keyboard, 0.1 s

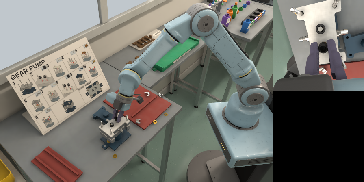R -76 762 652, -29 90 -33, -76 0 65, 15. Base. Camera 884, 0 68 73, 100 0 0

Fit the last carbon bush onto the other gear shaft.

> f2 x15
